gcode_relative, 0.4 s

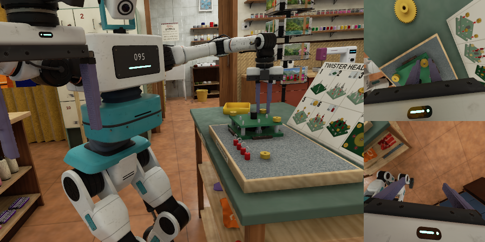R 330 -386 218, 0 0 -100, 0 -100 0, 128. L 446 356 100, 0 0 -100, 95 30 0, 26. Base. Camera 707 -564 333, -56 78 -28, 82 57 -6

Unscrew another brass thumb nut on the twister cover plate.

T2 G91 G1 X0.0 Y0.0 Z0.0 A0.0 B0.0 C19.8 S0.3
